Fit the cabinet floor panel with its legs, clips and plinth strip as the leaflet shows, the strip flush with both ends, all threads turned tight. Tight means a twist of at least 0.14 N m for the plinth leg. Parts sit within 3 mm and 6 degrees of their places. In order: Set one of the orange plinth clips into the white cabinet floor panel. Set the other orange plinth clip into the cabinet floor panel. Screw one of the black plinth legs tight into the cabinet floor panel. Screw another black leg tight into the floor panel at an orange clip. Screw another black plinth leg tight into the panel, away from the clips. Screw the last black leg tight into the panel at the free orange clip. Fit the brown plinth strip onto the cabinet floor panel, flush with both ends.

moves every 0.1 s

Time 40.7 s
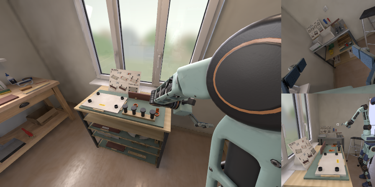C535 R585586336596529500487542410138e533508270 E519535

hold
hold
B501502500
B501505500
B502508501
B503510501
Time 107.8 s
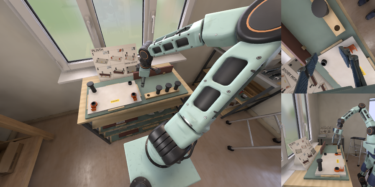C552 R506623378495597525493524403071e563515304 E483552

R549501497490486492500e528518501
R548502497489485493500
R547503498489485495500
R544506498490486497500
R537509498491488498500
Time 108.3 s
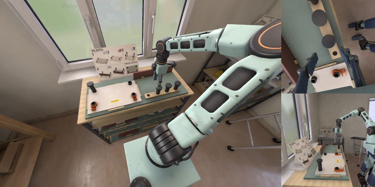C552 R532625376499600505521505402071e578526304 E483552

R523512499494491499500
R509512500497495500500e508512506
R502507500
R500502500500499499500
hold
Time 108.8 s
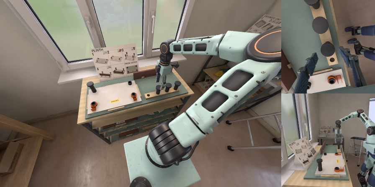C552 R536629376500600500528500404071e582531306 E483552

hold
R500504500501500500495
R500509500
R501516501500501500500
R501520501
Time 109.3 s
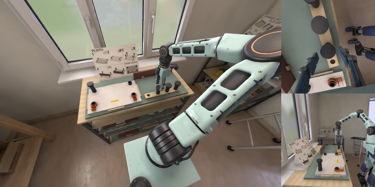C552 R537634376500600501527501404066e582532307 E483552

R500517500
R500511500
R500505500
R500502500
hold
R500500500500500500473
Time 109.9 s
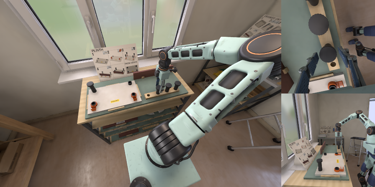C552 R537638376500600501527501404066e583534309 E483552

hold
hold
hold
hold
hold
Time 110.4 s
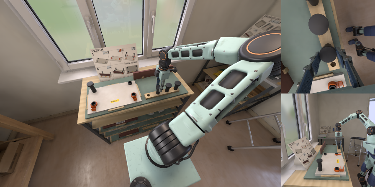C552 R537638376500600501527501404050e583534309 E483552

hold
hold
R500494500500498500500
R500487500500495500500e503499495
R497476499500491500500
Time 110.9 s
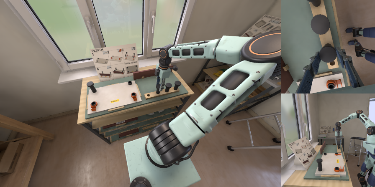C552 R537634376500600501533501405050e583533308 E483552

R492468498500487500500
R479469495500484500500
R466474493500482500500
R458483491499482500500e489497512
R455491489499482500500e488500517
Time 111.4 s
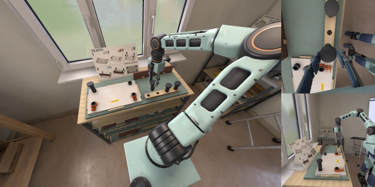C552 R521621373500600501560501420050e579529308 E483552

R454496489500481500500e485501519
R453498489500482501500
R454499489500482501500
R454500490500482501500
R454500490500482500500
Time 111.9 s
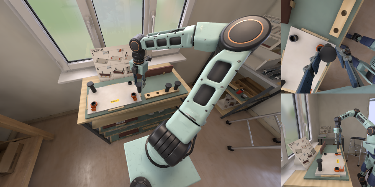C552 R494620367500600501584501446050e569529319 E483552

R453499489500482500500e476506524
R453499489500482501500
R455499490500482501500
R454499490500482501500
R453500489500482500500
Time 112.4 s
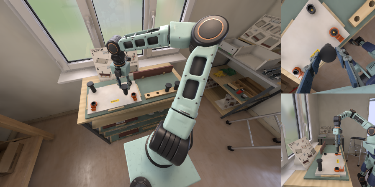C552 R469619361500600501598500479050e553532332 E483552

R453500489500482500500e465509521
R453499489500481501500e465511519
R454499490500482501500e464510515
R454499489500482501500e461510513
R453499490500482501500e460510511
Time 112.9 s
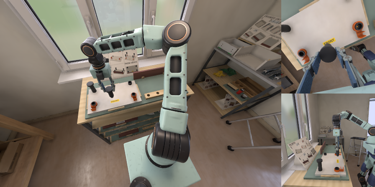C552 R443619354500600500599500514050e531537342 E483552

R454499490501482501500e459511509
R453499489501482501500e458512506
R455500489500482501500e458513504
R458504491500483501500e461513502
R464508492500485501500e466513501
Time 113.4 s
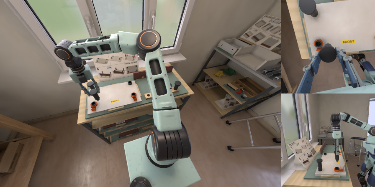C552 R418620349500600500589500546050e508544345 E483552

R477510494501489501500e479511501
R491510498501494501500
R499506500
R500502500
R500500500500500500500
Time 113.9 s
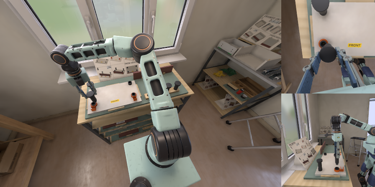C552 R414624348499600500585501553050e502548345 E483552

hold
R499500500
R494501499
R489503498
R487506498
R489509499
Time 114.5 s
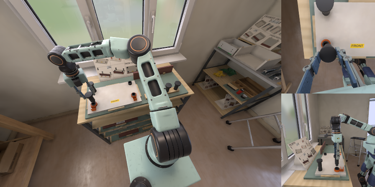C552 R410625347500600500585500553050e498549345 E483552

R493510499
R497510499
R500509500
R501508500
R500505500
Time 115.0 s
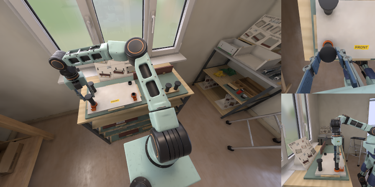C552 R408631347499600500585500553050e496551345 E483552

hold
hold
R500501501500524500500e500497499
R500501501500547501500
R500501501500554501500
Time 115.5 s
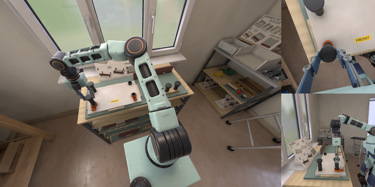C552 R408631347499600500598501521050e496550344 E483552

R500501501500555501500e498489493
R500501501500555501500
R500501501500555501500
R501501501500554501500e498487492
R501501501501554501500
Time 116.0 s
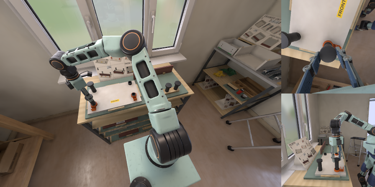C552 R408631347499600500567500426050e494543340 E483552

R501501501501555500500e497487490
R501501501501555500500
R501501501501554500500
R502501500501555500500e495487488
R502501500501555500500
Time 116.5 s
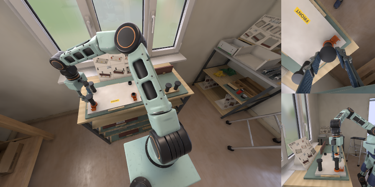C552 R408631347499600500469500405050e492536334 E483552

R502501500500555500500
R502501500500555500500e493489488
R502501500500555500500
R501501500500555500500
R501501500500555500500e493492488
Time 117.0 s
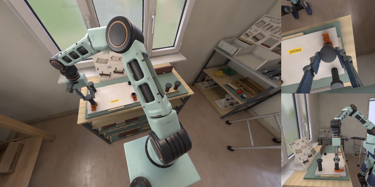C552 R408631347499600501402499479050e488529326 E483552

R501501500500555500500
R501501500500555500500
R501501500500555500500
R501501500500554500500e494494489
R501501500500554500500
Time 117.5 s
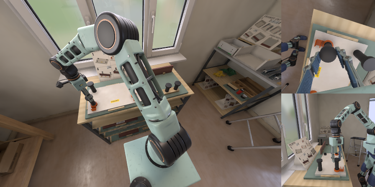C552 R408632347499600500433499574050e484526320 E483552

R501501501500555500500
R501500501500556500500
R501500501500551500500
R501500501500531500500
R501500501500511500500
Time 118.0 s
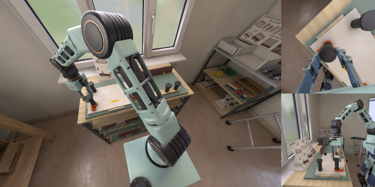C552 R408632347499600500516500599050e480523313 E483552

R501500501500502500500
hold
R501500502500499500514
R501500502500498500500
R501500501500494500500e497500496
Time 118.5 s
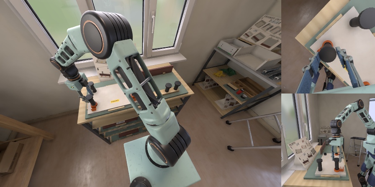C552 R408632347499600501517500599057e480523313 E483552

R499500500500475500500
R498500499500455500500
R500500500500447499500
R500500500500445500500
R500500499500446500500
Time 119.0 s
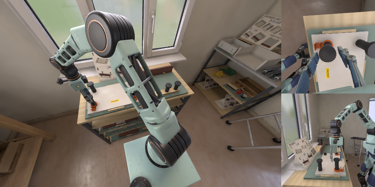C552 R408631347499600500443499582064e482524316 E483552

R500500499500446500500
R500500500500445500500e508506515
R500501500500446500500
R500501500500445500500
R500500499500445499500
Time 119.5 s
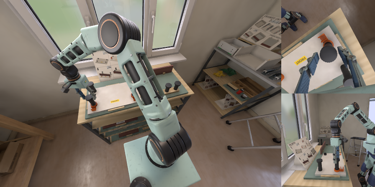C552 R408632347499600500400499493064e486527323 E483552

R500499500500446499500e508510515
R500500501500446500500
R500501501500445500500
R499501499500446500500
R499500499500445500500e506512514
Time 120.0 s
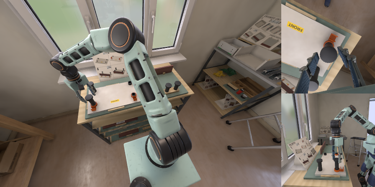C552 R408632347499600501456500410064e490532330 E483552

R500500500500446499500
R500500500500446499500
R499500500500446500500
R500500500500446500500e506513513
R501500500500446500500
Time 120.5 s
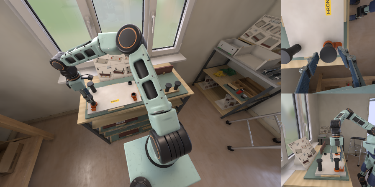C552 R408632347499600501555501417064e493539337 E483552

R500501500500446500500
R500500500500446499500e503515510
R499500500500445499500
R500500500500445500500
R500500500500445500500e504513509
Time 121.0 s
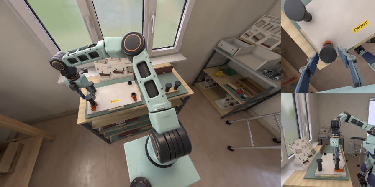C552 R408631347499600500600501505064e495546342 E483552

R500500499500449500476
R500501500500468500500
R500500500500491500500
R500500500500521500500e499496498
R500500500500544500500
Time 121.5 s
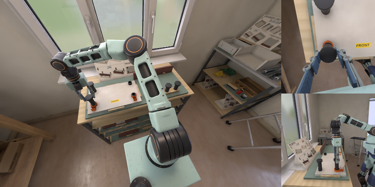C552 R408632347499600500592501539050e496549344 E483552

R500500500500553500500e497488492
R500500500500555500500
R500500500500556500500
R500500500500555500500e497487491
R501500500500555500500
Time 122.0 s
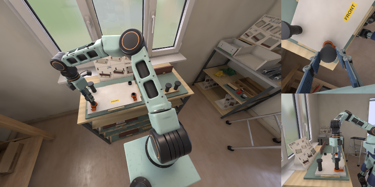C552 R408632347499600500581501442050e494541339 E483552

R501500500500555500500e496488490
R501500500501554500500
R501500500500555500500
R501500501500555500500e495489489
R501500501500555500500
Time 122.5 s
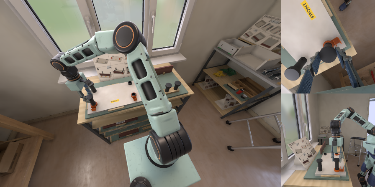C552 R408632347499600500489500401050e491535333 E483552

R501500501500554500500
R501500501500555500500e494490488
R501500501500555500500
R501500501500555500500
R501500501500555500500e494492488
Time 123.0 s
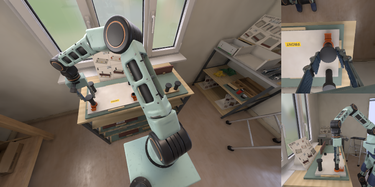C552 R408632347499600500409499459050e487529325 E483552

R501500501500555500500
R501500501500555500500
R501500501500555500500
R501500501501556500500e494494487
R501500501501556500500
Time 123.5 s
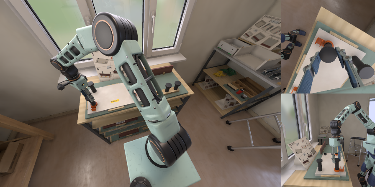C552 R408632347499600500419499559050e483525318 E483552

R501500501500554500500
R501500501500554500500
R501500501500555500500
R501500501500551500500
R501500501500532499500e496498495
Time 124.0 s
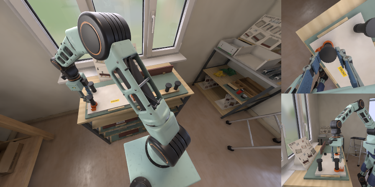C552 R408632347498600500508500600050e479523311 E483552

hold
hold
R501500501500500500500
hold
hold
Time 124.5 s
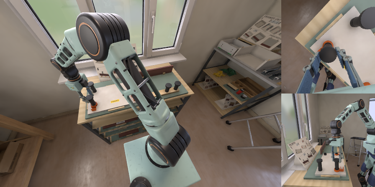C552 R408633347499600500518500598050e479523311 E483552

R501500501500498500514
R501500501500493500500
R501500501500475500500
R500500500500455500500
R500500500500447499500
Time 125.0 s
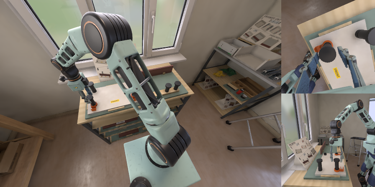C552 R408633347499600500471499596064e480523313 E483552

R500500500501446499500e508505513
R500500499500445500500
R500500499499446500500
R500500500500446500500
R499500500500446500500e508507514
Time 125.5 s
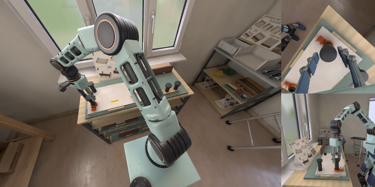C552 R408632347499600501403499523064e484526320 E483552

R500501500500446500500
R500501500500446500500
R500500499500447500500
R500500500500446499500e507511515
R500500500500446499500
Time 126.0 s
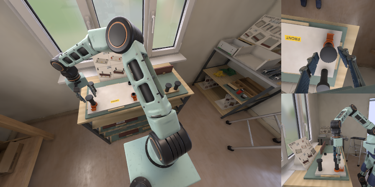C552 R408633347499600501431500428064e488530328 E483552

R500501500500446500500
R500500499500446500500
R500500500500446500500e506513514
R499500500500446499500
R500500501500446499500
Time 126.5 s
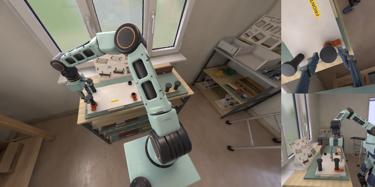C552 R408632347499600501526501403064e492536334 E483552

R500500500500445500500e505513512
R500500500500445500500
R500500500500446500500
R499500499500446500500e504514511
R499501499500446500500
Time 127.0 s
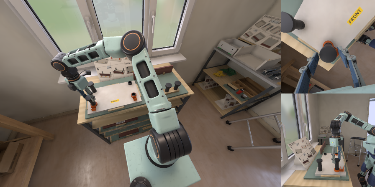C552 R408633347499600500597501474064e494544341 E483552

R500501500500447499500
R500500500500446499500e502514508
R500500500500449500476
R500500500500467500500
R500500500500492500500
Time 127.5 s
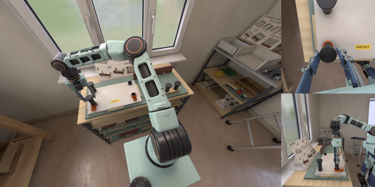C552 R408633347499600500586501551051e495550344 E483552

R500500500500521500500e500496498
R500501500500544500500
R500501500500553500500e498488493
R500501500500555500500
R500501500500555500500
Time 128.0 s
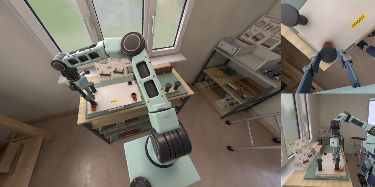C552 R408633347499600500595501470050e494545341 E483552

R500501500500555500500e498488491
R500501500500555500500
R501501500500555500500
R501501500501555500500e497488490
R501501500501555500500
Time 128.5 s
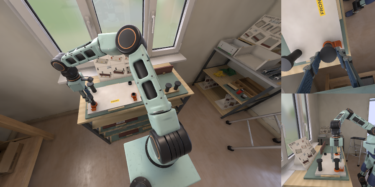C552 R408633347499600500521500402050e492538336 E483552

R501501500501555500500
R501501501501555500500
R501501501500555500500e495489488
R501501501501554500500
R501501501501555500500
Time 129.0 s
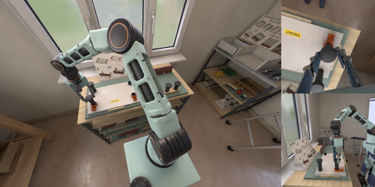C552 R408633347499600500426499433050e489532329 E483552

R501501501500555500500e494491488
R501501501500554500500
R501501501500554500500
R501501501500555500500e493493487
R501501501500555500500
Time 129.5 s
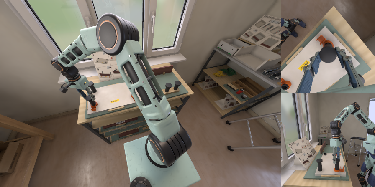C552 R408633347499600500405499530050e485527322 E483552

R501501501500555500500
R501501501501555500500e493495488
R501501501501555500500
R501501501500555500500
R501501501500555500500
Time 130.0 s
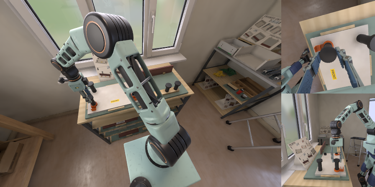C552 R408633347499600500479500598050e481524315 E483552

R501500501500551500500
R501500501500532499500
hold
hold
hold
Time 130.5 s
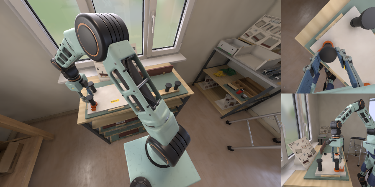C552 R408633347499600500517500598050e478523311 E483552

R501500501500499500514
R501500501500494500500
R501500500500474499500e505502509
R500501499500455499500
R500501501500447500500
